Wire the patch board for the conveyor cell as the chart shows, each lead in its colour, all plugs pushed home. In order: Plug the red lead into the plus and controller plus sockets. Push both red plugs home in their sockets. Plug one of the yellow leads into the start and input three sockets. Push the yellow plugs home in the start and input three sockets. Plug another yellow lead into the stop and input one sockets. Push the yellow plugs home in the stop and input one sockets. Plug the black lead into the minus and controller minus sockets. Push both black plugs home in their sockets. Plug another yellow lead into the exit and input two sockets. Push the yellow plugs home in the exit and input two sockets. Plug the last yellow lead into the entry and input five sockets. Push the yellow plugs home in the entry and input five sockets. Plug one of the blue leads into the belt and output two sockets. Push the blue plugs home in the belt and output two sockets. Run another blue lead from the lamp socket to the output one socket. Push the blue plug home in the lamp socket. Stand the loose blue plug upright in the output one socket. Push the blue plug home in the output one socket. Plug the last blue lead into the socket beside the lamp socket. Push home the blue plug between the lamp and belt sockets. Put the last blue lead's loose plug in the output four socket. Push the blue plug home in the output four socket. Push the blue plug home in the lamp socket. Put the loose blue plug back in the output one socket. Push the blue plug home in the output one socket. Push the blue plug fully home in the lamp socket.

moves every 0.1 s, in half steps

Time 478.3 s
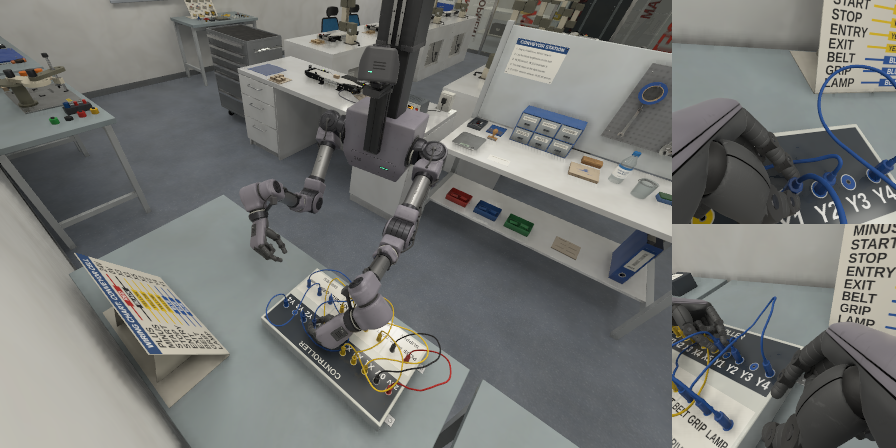C543 R469698416568571480461512409011t515528624i522565626m505543574r489540566l473537559e489707500 L501715364459571557565479573000t512465624i521444626m505455561r488457556l472459551e568679429

hold
hold
L498508501t505479493i498520491
Lt505478492i498521490
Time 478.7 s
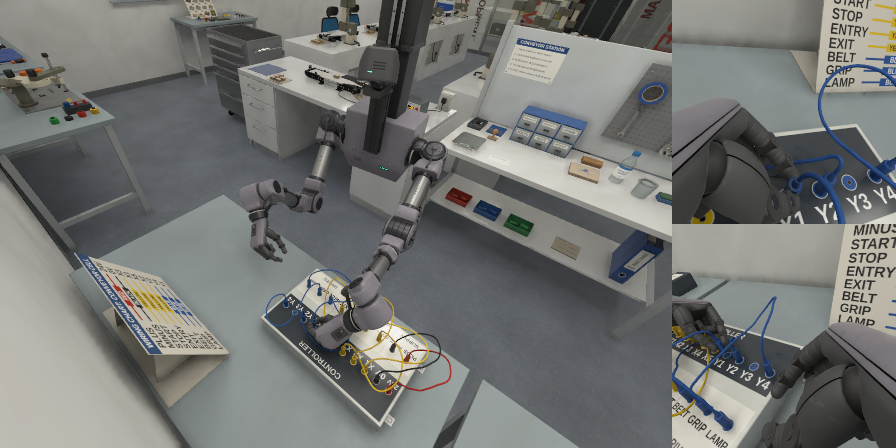C543 R469698416568571480461512409011t515528624i522565626m505543574r489540566l473537559e489707501 L501715363459571557565479573000t512465624i521444626m505455561r488457556l472459551e568679429

L498510501
L499512503
L499514503
hold
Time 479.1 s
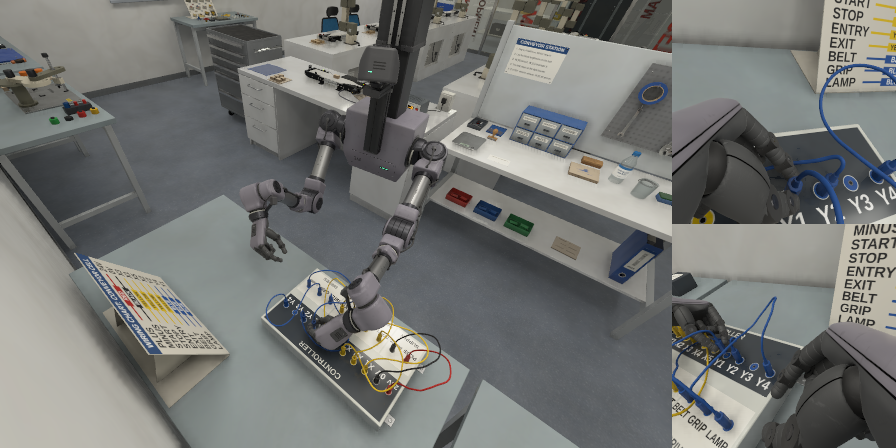C543 R469698416568571480461512409011t515528624i522565626m505543574r489540566l473537559e489707501 L501716363459571557565479573000t512465624i521444626m505455561r488457556l472459551e568678429

L501514504
hold
L499514506
L499514506
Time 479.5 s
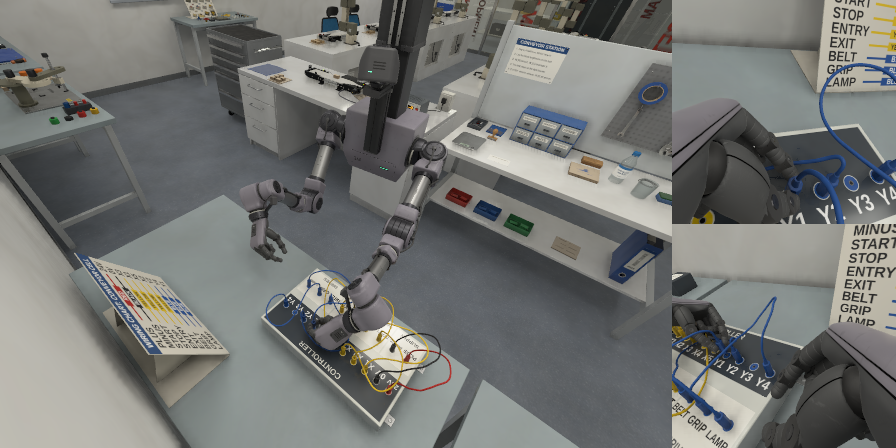C543 R469698416568571480461512409011t515528624i522565626m505543574r489540566l473537559e489707501 L501716363459571557565479573000t512465624i521444626m505455560r488457556l472459551e568678429

L501512504
L501508504
hold
hold
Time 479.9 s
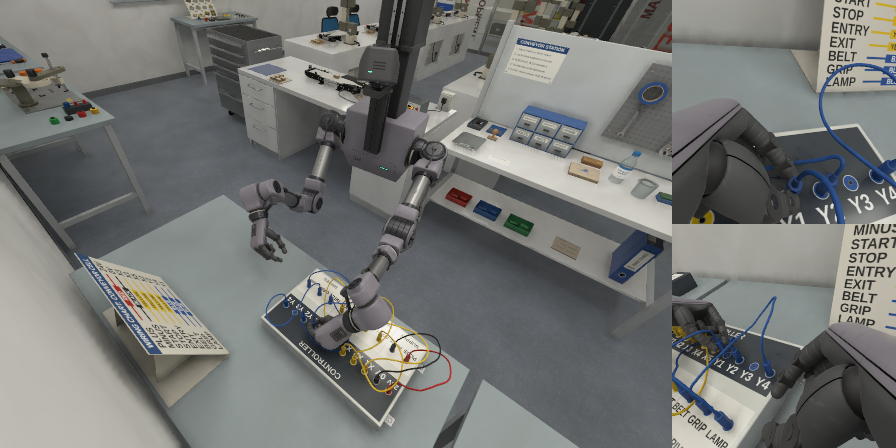C543 R469698416568571480461512409011t515528624i522565626m505543574r489540566l473537559e489707501 L501716363459571557565479573000t511465624i521444626m505455560r488457556l472459551e568678429

R500500500
hold
hold
L498510504
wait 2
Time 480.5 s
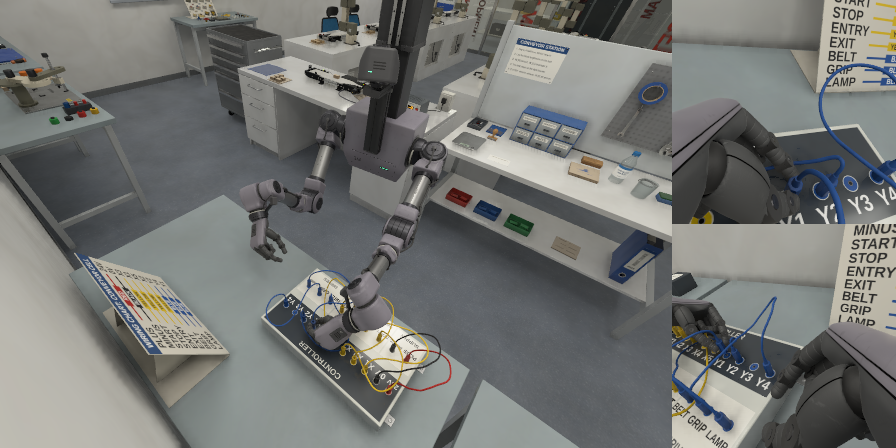C543 R469698416568571480461512409011t515528624i522565626m505543574r489540566l473537559e489707500 L500716363459571557565479573000t512465624i521444626m505455560r488457556l472459551e567678428

L499512506
hold
L499514506
L499516506
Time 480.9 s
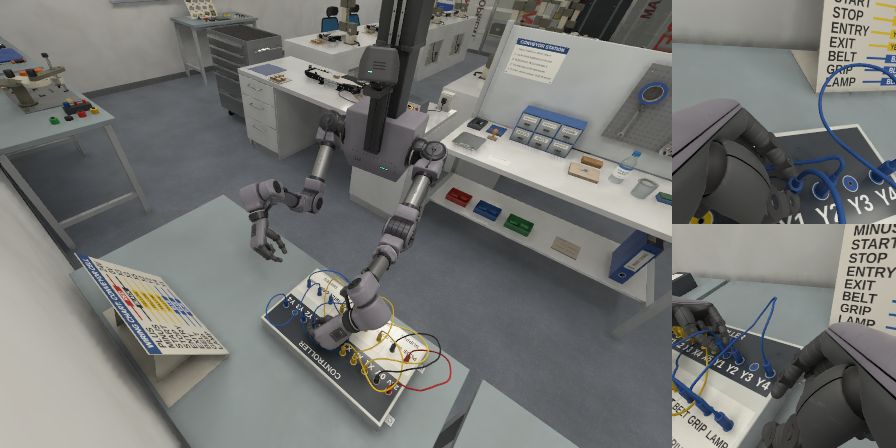C543 R469698416568571480461512409011t515528624i522565626m505543574r489540566l473537559e489707500 L500716363459571557565479573000t512465624i521444626m505455560r488457556l472459551e567678429

hold
L499516506
hold
L501512504
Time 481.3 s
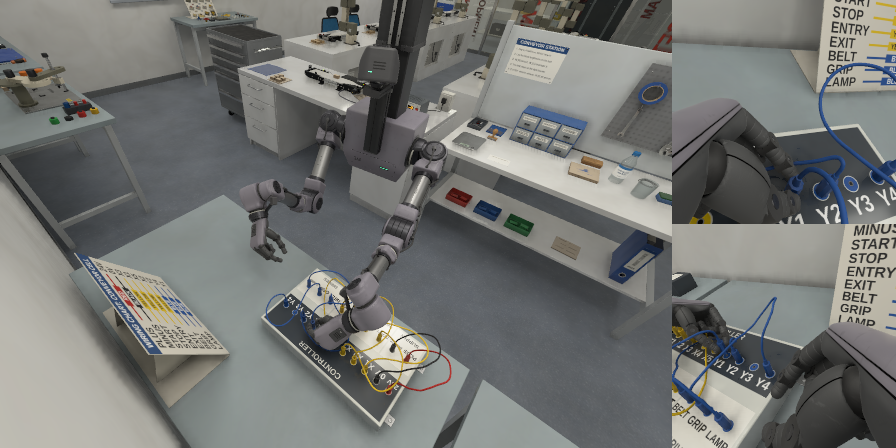C543 R469698416568571480461512409011t515528624i522565626m505543574r489540566l473537559e489707500 L500716363459571557565479573000t512465624i521444626m505455560r488457556l472459551e567678429

L501508504
hold
hold
hold
hold
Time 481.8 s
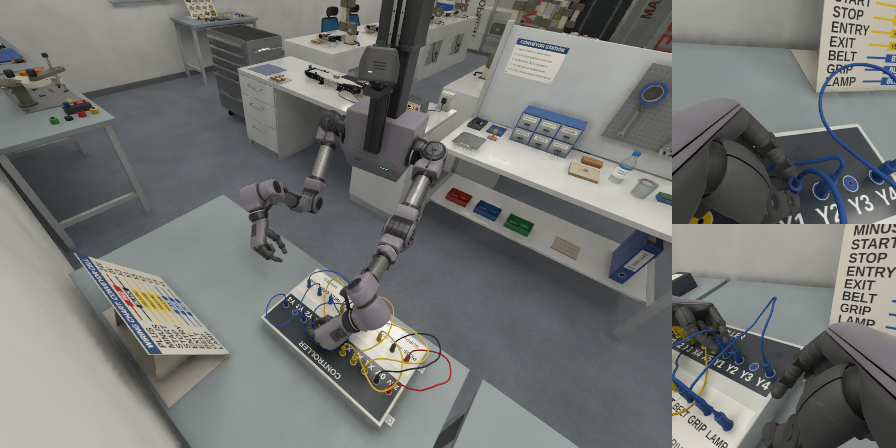C543 R469698416568571480461512409011t515528624i522565626m505543574r489540566l473537559e489707500 L500716363459571557565479573000t512465624i521444626m505455560r488457556l472459551e567678429

L499510506
L499512506
L499514506
L501516504
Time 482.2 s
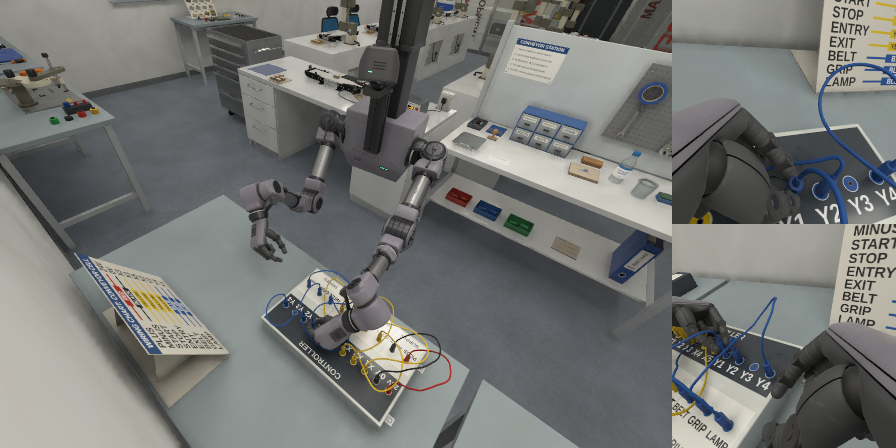C543 R469698416568571480461512409011t515528624i522565626m505543574r489540566l473537559e489707500 L500716363459571557565479573000t512465624i521444626m505455560r488457556l472459551e567678429

L502516506
L502518506
hold
hold
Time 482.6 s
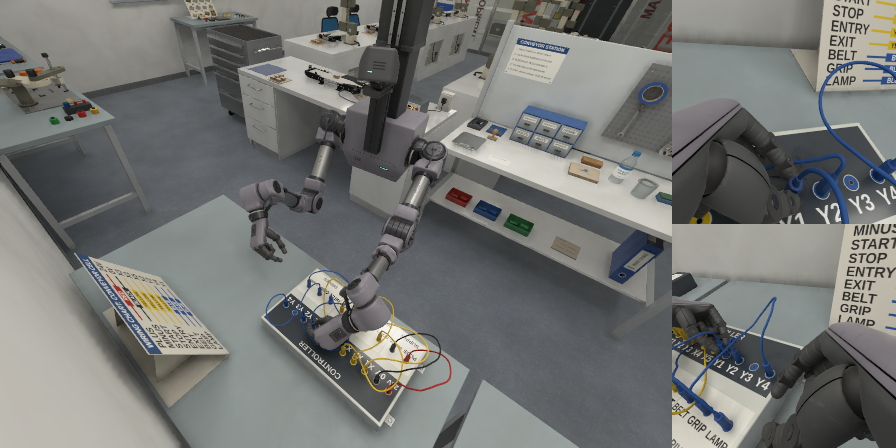C543 R469698416568571480461512409011t515528624i522565626m505543574r489540566l473537559e489707500 L500717363459571557565479573000t512465624i521444626m505455560r488457556l472459551e567678429

L501510504
L499506503
hold
L499506503
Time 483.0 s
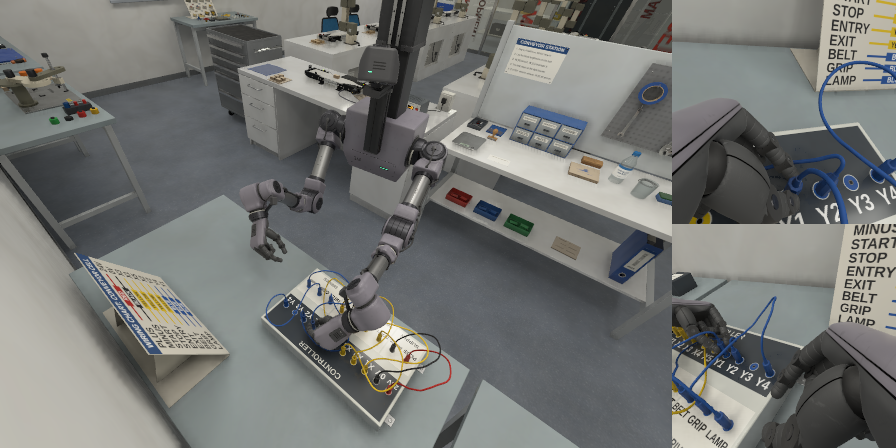C543 R469698416568571480461512409011t515528624i522565626m505543574r489540566l473537559e489707500 L500717363459571557565479573000t511465624i521444626m505455560r488457556l472459551e567678429

hold
hold
Lt505481493i498518492m500500503r500500501
L499506503t504490497i499508496m500501506r500502504l500502503
Lt504502499i501497499m500501508r500502508l501503506
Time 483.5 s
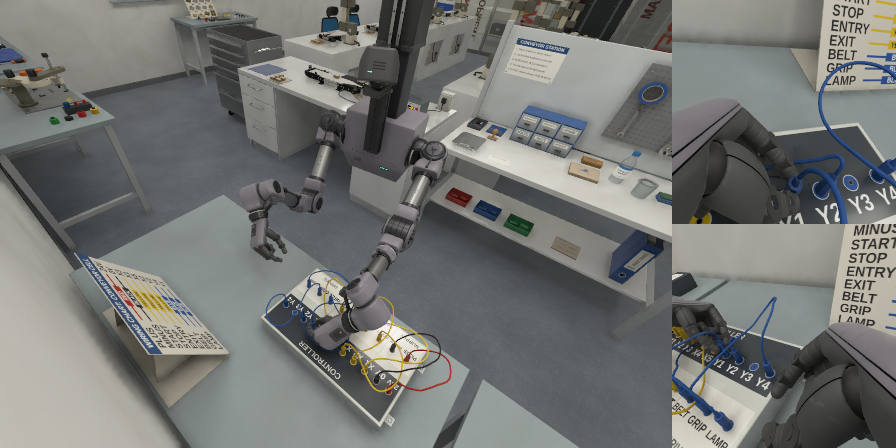C543 R469698416568571480461512409011t515528624i522565626m505543574r489540566l473537559e489707500 L500716363459571557565479573001t512465624i521443626m505456563r488458558l472461552e567678429

Lt504506500i501493500m500501512r500500507l500502506
Lt503506500i500493500m500500511r500501506l500501505
Lt502505500m500500511l500500503
Lt500502500i500498500m500498510l500500502
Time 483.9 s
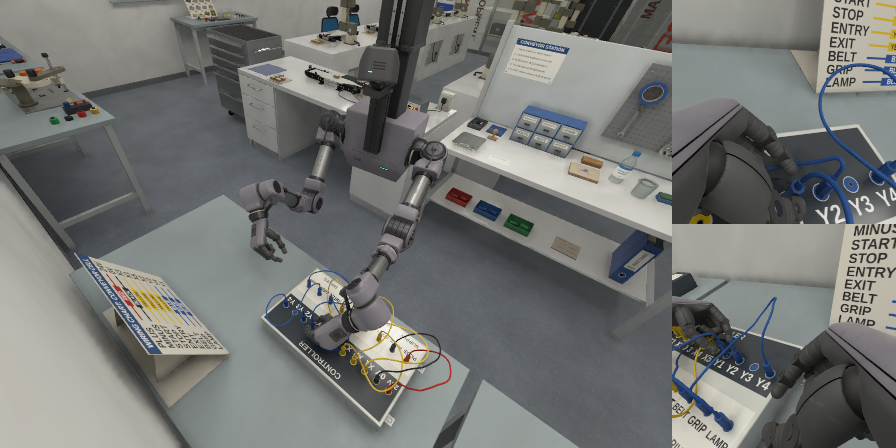C543 R469698416568571480461512409011t515528624i522565626m505543574r489540566l473537559e489707500 L500716363459571557565479573010t516472624i522436626m505458572r489460566l473462559e567678429

Lt499500500
Lt499499500m500497507
Li500501500
L499508506m500498506
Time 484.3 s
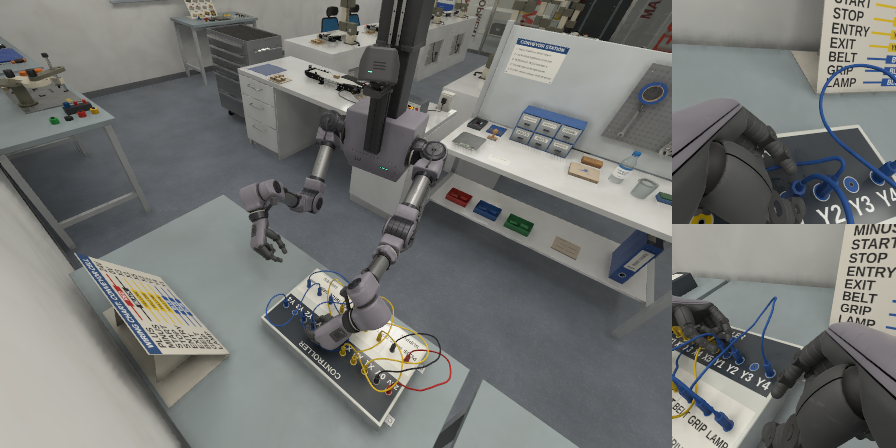C543 R469698416568571480461512409011t515528624i522565626m505543574r489540566l473537559e489707500 L500716363459571557565480573009t515471624i522436626m505457574r489460566l473462559e567678429

L502504506m500498506
L502504506
hold
L499506506m500498504
hold
Lm500498503
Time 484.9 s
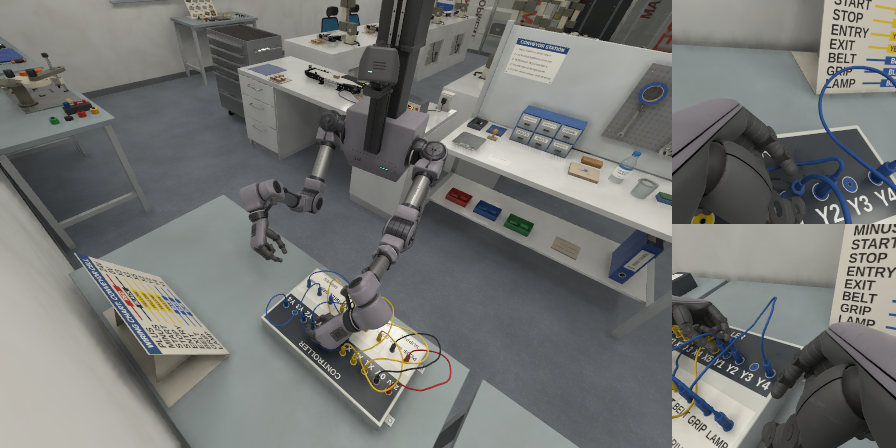C543 R469698416568571480461512409011t515528624i522565626m505543574r489540566l473537559e489707500 L501715363458571557565479573009t515471624i522437626m505457576r489460566l473462559e568679429

L497504507
L497494509m500498502
L496490512t501497500i500503500m500500499
L497494509501500502500t500496500i499505500
